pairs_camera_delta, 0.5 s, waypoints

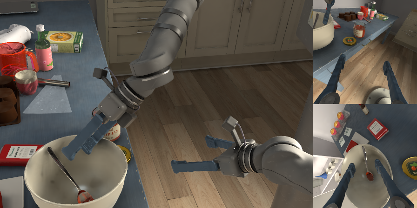R -178 103 833, -68 70 22, 28 -3 96, 66. L 97 128 925, -65 5 76, 69 -38 62, 124. Camera 694, 5 -83 -56

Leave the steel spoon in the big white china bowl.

R: position x=+44 y=-81 z=-23 rotation rx=-0.2 ry=+0.2 rz=-0.1 grip=+4 | L: position x=+0 y=+1 z=+0 rotation rx=+0.0 ry=-0.1 rz=+0.1
